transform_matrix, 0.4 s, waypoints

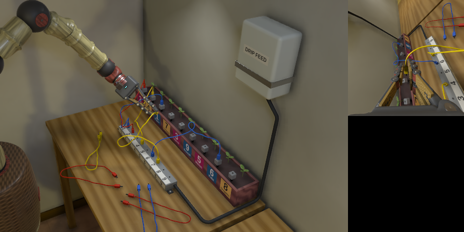R 714 118 242, 59 -62 -52, -70 -7 -72, 11. Base. Camera 344 -1210 1141, 28 78 -56, 95 -31 3
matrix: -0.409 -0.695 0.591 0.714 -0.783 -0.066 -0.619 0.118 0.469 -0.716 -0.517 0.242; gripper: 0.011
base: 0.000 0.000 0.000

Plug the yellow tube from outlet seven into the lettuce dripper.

matrix: -0.014 -0.587 0.810 0.751 -0.615 -0.634 -0.470 0.160 0.789 -0.504 -0.352 0.245; gripper: 0.000
